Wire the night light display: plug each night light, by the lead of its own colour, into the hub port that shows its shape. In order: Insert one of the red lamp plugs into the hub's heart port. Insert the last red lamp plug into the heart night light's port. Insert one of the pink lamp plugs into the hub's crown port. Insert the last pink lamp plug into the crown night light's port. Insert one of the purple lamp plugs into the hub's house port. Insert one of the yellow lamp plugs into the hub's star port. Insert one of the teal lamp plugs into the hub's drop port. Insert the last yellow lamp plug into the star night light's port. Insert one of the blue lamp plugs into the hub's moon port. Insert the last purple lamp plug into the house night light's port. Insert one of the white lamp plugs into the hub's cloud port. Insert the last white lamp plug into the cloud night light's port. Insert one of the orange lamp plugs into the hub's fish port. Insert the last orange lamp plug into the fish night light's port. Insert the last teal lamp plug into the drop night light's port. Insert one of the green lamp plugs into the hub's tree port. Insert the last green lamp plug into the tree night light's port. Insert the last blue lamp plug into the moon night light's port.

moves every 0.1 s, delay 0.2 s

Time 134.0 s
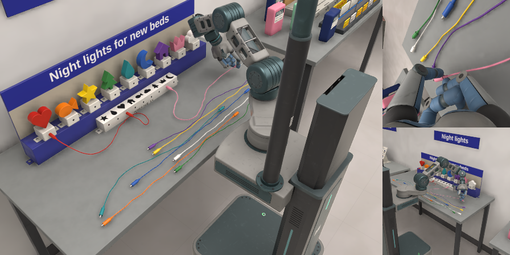C542 R549750638555583504431543558003t500479656i484500628m500501645r522500596e533662585

R482490493502481503500
R481490493501481503500
R481490493501482503500
R480491493501482504500
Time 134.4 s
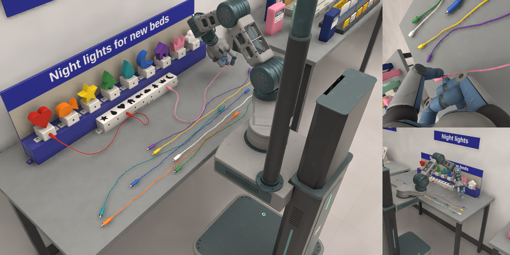C542 R541745636548585521415538537003t500479656i484500628m500501645r522500596e536652575

R481492493501482504500
R482492493501482503500
R481493493501481503500
R481493493500481504500
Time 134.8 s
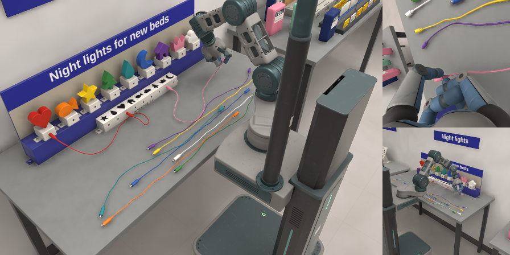C542 R532741633536587534407533513003t500479656i484500628m500501645r522500596e541645567

R482492493499482504500
R482492494499482503500
R481493494500481503500
R481493494500481504500
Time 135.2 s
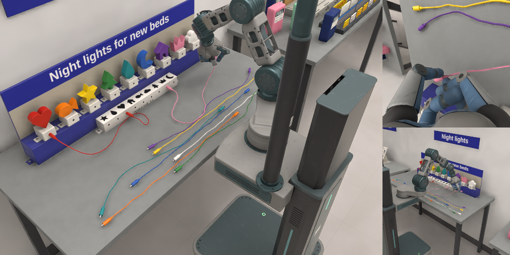C542 R524738631521588542405529487003t500479656i484500628m500501645r522500596e546640561

R482493495499482504500
R482494496498482504500
R481494496498481503500
R481494497499481503500
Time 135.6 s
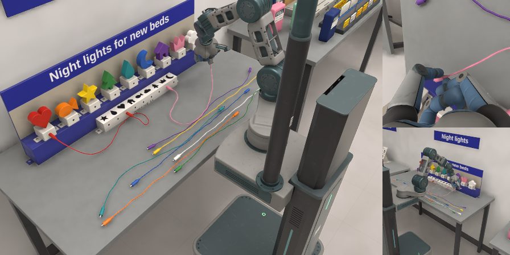C542 R515735629504589546411524461003t500479656i484500628m500501645r522500596e551637557

R481496499498482504500
R481497501498482504500
R483498502498482503500
R484499504498484502500
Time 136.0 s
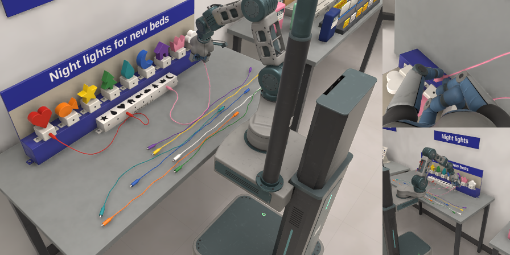C542 R506733628487590542424519437003t500479656i484500628m500501645r522500596e555636556

R484502506498487502500
R483505509499491502500
R485506509499495501500
R490504507
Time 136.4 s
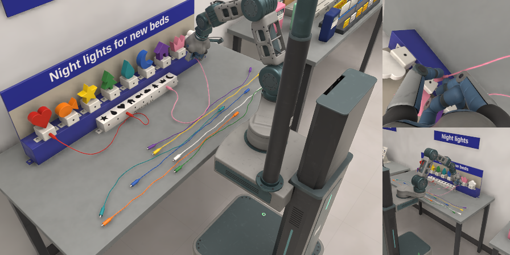C542 R499734630476590536440515422003t500479656i484500628m500501645r522500596e556638560

R495502505
hold
hold
R499500500501500500500
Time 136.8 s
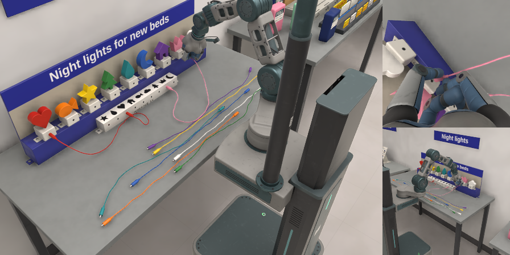C542 R495735633475590534442514420003t500479656i484500628m500501645r522500596e553640564

hold
hold
hold
hold
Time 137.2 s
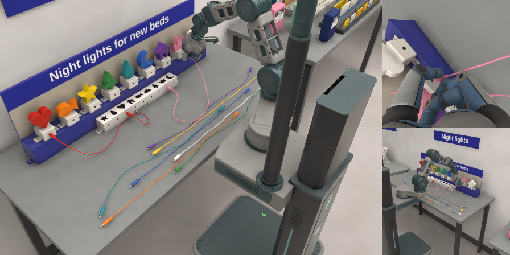C542 R494735633475590535442515420003t500479656i484500628m500501645r522500596e552640564

R502500501499496499500
R503501502499492498500
R500501504
R497500504500498500500
R496500503
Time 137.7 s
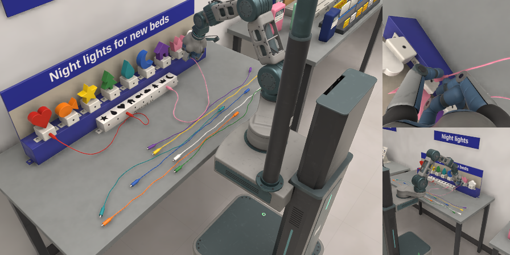C542 R495735633474591533447515416003t500479656i484500628m500501645r522500596e553640564

R496500503
R496500503
R496500502
R496499503
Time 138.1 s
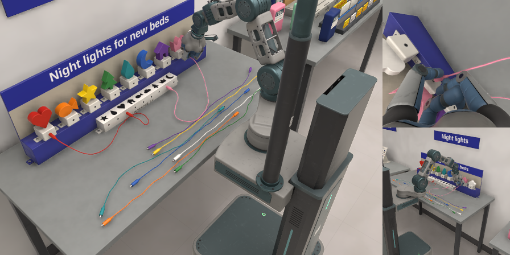C542 R494736635474591532448515416003t500479656i484500628m500501645r522500596e552641566

R497500503
hold
hold
R496499502
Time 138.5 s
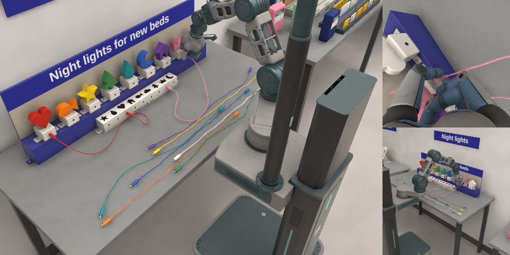C542 R493736636474591532448515416003t500479656i484500628m500501645r522500596e551642566

R495499503
R495500504
R495500503
R495500503
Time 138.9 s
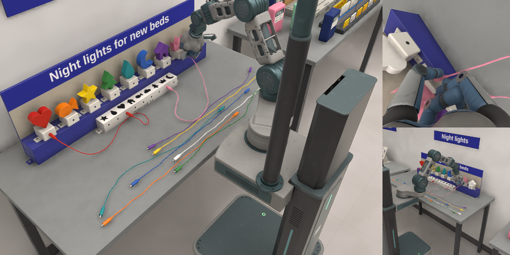C542 R492735636474591532448515416003t500479656i484500628m500501645r522500596e550642567

R495500504
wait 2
R497500501
R500500499
hold
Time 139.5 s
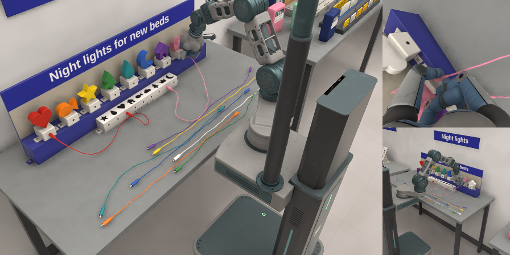C542 R492735636474591532448515416003t500479656i484500628m500501645r522500596e550642567

R500500499
hold
hold
Rt500488499m500489492
Rt500491497
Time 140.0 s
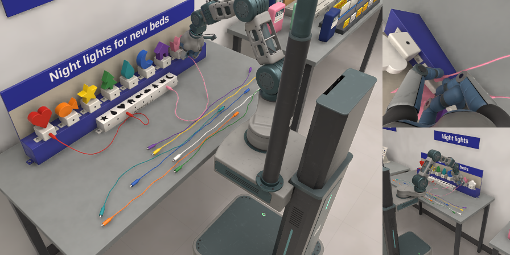C542 R492735636474591533448515416003t500479656i484500629m500501645r522500597e551642567

Rt500491497
Rt500487499m500491492
R501500501t500490503
Rt500493504
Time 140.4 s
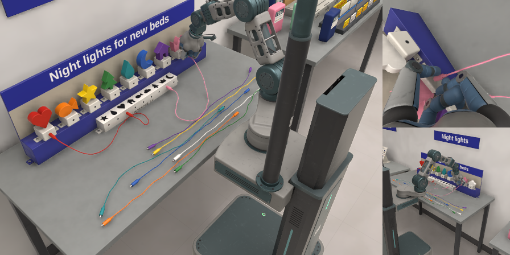C542 R492735636473591532448515416010t500470653i484500628m500499644r522500596e550642567

hold
hold
hold
hold
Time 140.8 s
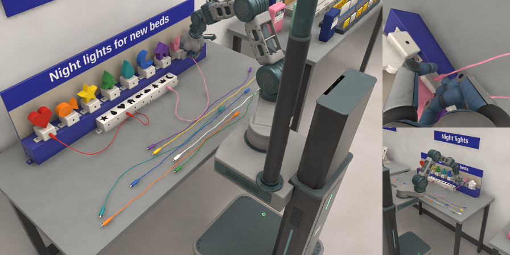C542 R492735636474591532448515416019t500461657i484500628m500499644r522500596e551642567

R501496497
R503492491
R503487480501496499500
R503485469501492499500
R499488459502488498500
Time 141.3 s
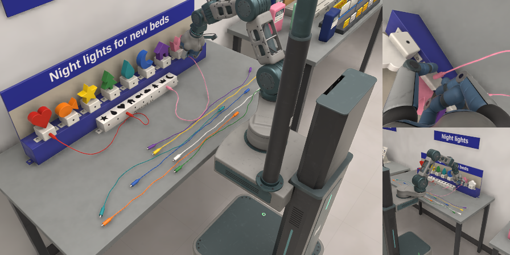C542 R493733633473591533449515416019t500461657i484500627m500498644r522500596e552641565

R495494452503484498500
R491499449504482498500
R491502449503481498500
R491505449503481499500
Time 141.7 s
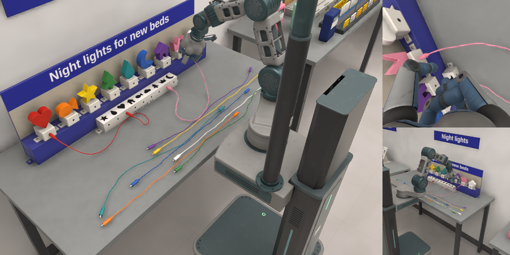C542 R491729615469590531467520408019t500461657i484500627m500498644r522500596e558635555

R490508450503482499500
R490510450504482499500
R490511451504481500500
R491512451504481500500
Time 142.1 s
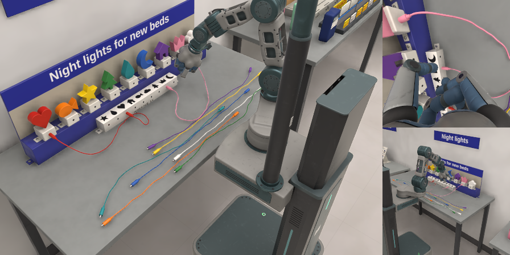C542 R486731593463589527493526404019t500461657i484500627m500498644r522500596e561632547

R491512452503482500500
R490512451503482500500
R491512452503482501500
R491512452504482501500e494504491
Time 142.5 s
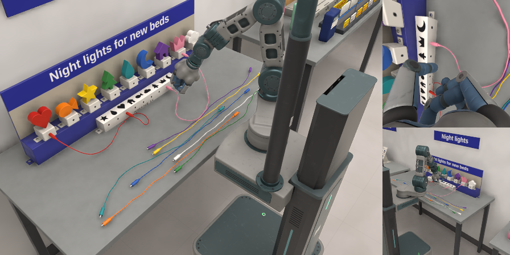C542 R481736572457588521520532407019t500461657i484500627m500498644r522500596e561631542

R490512452504481501500e493505490
R491511451503481502500
R490512452503482502500
R490513453503482502500
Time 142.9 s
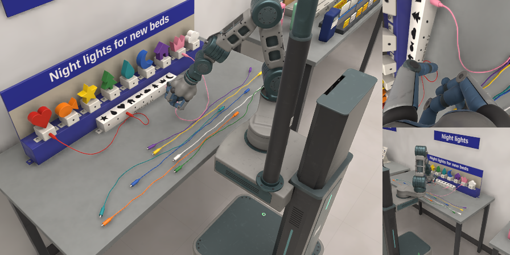C542 R477741551451586514544538419019t500461657i484500627m500498644r522500596e558632538

R490511453503482503500
R491510456502483503500
R492510461502485502500
R494508469502488502500
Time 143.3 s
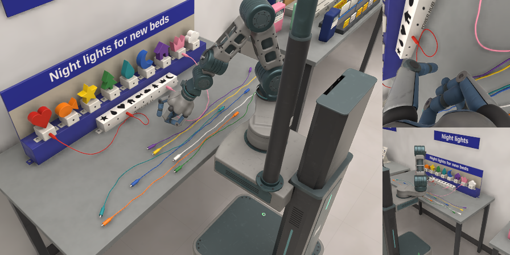C542 R472746530445584504562544435019t500461657i484500627m500498644r522500596e550634534

R495506475501490502500
R496504484500494501500
R497502490500497501500
hold
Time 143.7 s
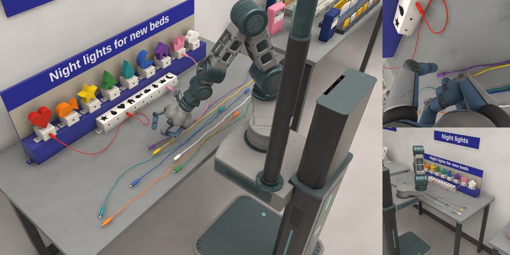C542 R469750517443582496571547448019t500461657i484500627m500498644r522500596e543635530

R500500499
hold
hold
hold
R499501499500502498500
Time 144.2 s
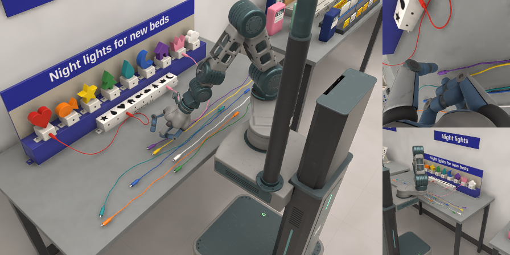C542 R468750516443582496572547449019t500461657i484500627m500498644r522500596e542636529

R497501498500504495500
R494501495500506491500
R493502494501509487500
R492503494501511485500
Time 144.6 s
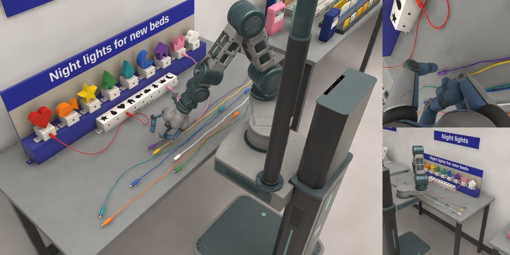C542 R467751515447585498572544446019t500461657i484500627m500498644r522500596e541636529

R491503494501511484500
R492504495501511484500
R492505495500511484500
R492505495499510484500
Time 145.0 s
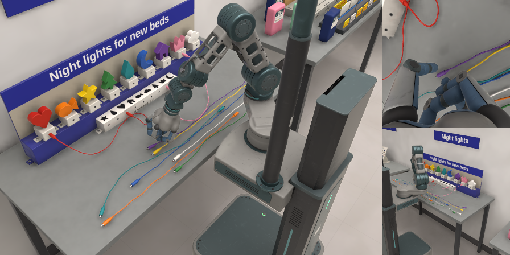C542 R464752513467594505570528435019t500461657i484500627m500498644r522500596e533637526

R493506496499508485500e473512496
R495508498500506489500e479513496
R497510499500504493500
R499509499499502496500
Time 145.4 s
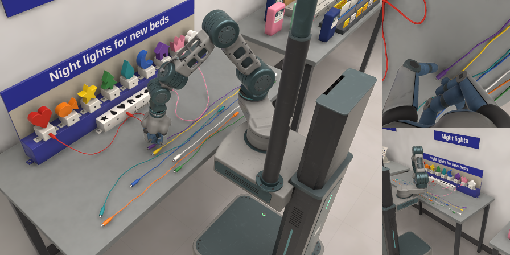C542 R462755511490599507565512425019t500461657i484500627m500498644r522500596e521642524

R499507500
hold
hold
R501500500
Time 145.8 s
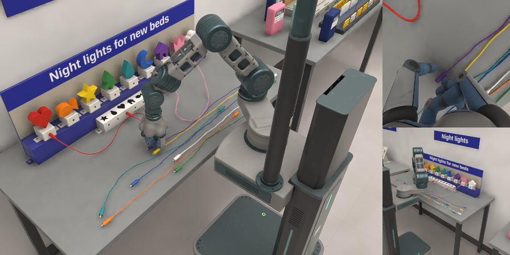C542 R461758511495600506564508423019t500461657i484500627m500498644r522500596e516645524

hold
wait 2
Rt500511502m500497501
Rm500499502
Rt500512501m500499502
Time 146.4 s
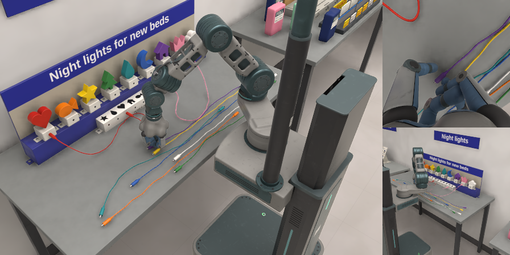C542 R461758511495600506564508423018t500461657i484500627m500498644r522500596e516645524

Rt500514498m500501503
Rt500516497m500502504
Rt500516496m500502504
Rt500510497m500502503
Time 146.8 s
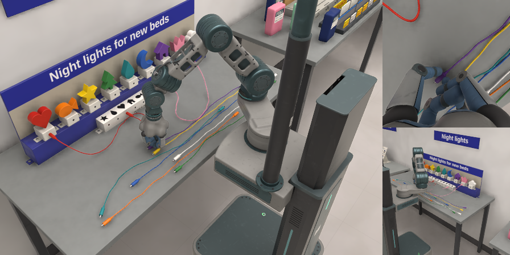C542 R461758511495600506564508423004t500477658i485500629m500500648r522500596e516645524

Rt500507497m500502503
Rt500502498
Rt500498498m500499502
Rt500494499
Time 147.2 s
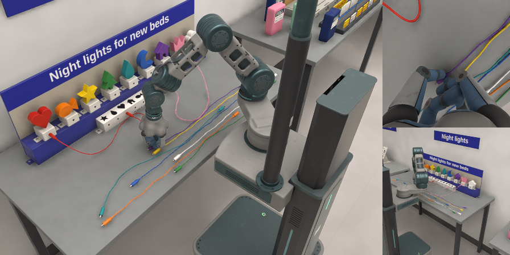C542 R461758511495600506564508423002t500484657i485500629m500505653r522500597e516645524

Rt500491500
hold
R498502501t500501502m500508504
R495502501500502500500m500513506
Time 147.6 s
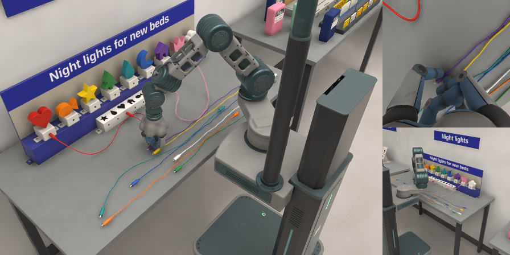C542 R462758511495600506564508423006t500477656i485500629m500502654r522500597e516645524

R491502501500505500500m500514507
R484502501500508500500m500514506
R481501501500509500500m500507503
R481502500500509500500m500503501
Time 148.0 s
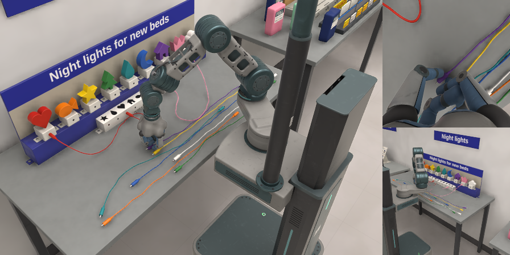C542 R459758511495600506560508420011t500480658i485500629m500510657r522500597e515645523

R484503501501507501500m500498499
R489503501501505501500m500493497
R494502501500503500500m500490496
Rm500490497
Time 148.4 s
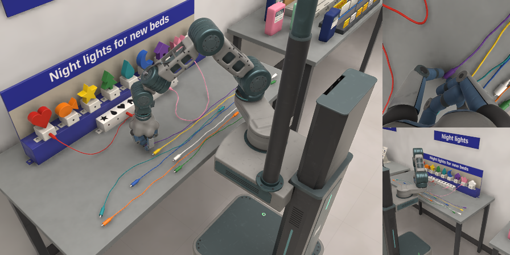C542 R452758511496600507551508414012t500480658i485500629m500511657r522500597e509648523

R499500500m500491497
Rt500501499m500495498
Rt500503498m500498499
Rt500502498m500501499
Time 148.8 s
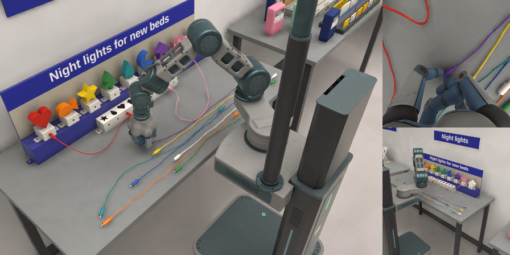C542 R451758512496600507549508413006t500478658i485500629m500504655r522500597e508649523

Rt500490498m500493495
Rt500491497
Rt500491497m500493496
Rt500485500m500497498
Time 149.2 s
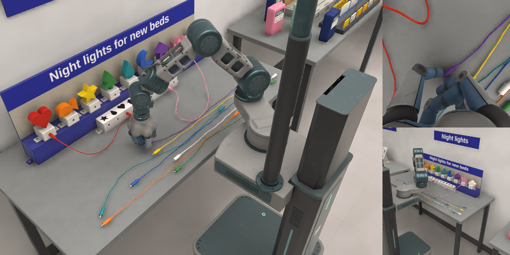C542 R451758512496600507549508413009t500474657i485500629m500502654r522500597e508649523

Rt500489502
Rt500493503
Rt500500502
Rm500499499
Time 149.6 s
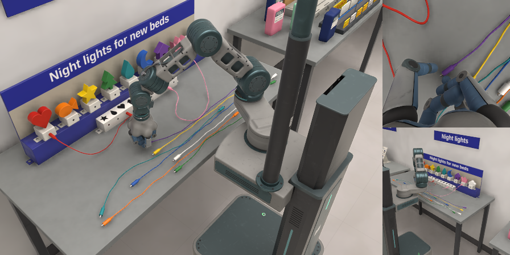C542 R451758512496600507549508413020t500460656i485500629m500499652r522500597e508649523

hold
hold
hold
hold
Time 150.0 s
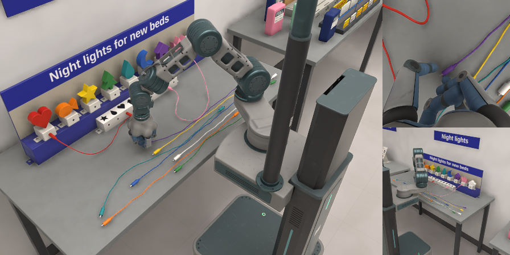C542 R451758512496600507549508413019t500461658i485500629m500499652r522500597e508649523

R500495500
R500490500500501501500
R500485500502503502500
R500482499504505502500
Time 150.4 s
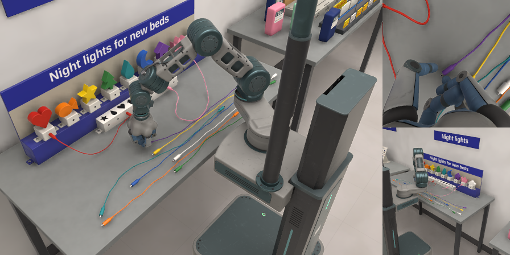C542 R451757512496600507549508413019t500461658i485500629m500499652r522500597e508648523

R501483498507508504500
R501486499509510506500
R505492500511512506500
R509497500511512506500
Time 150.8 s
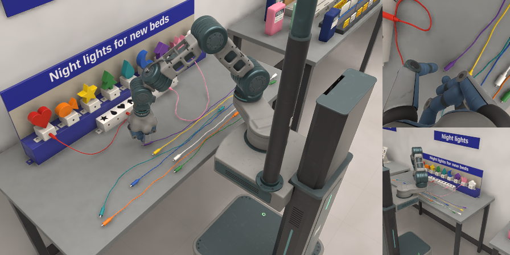C542 R451750511492599515540517410019t500461658i485500629m500499652r522500597e512645521

R511500501510511505500
R510501502509509504500
R508502502508507503500
R506502501507506502500
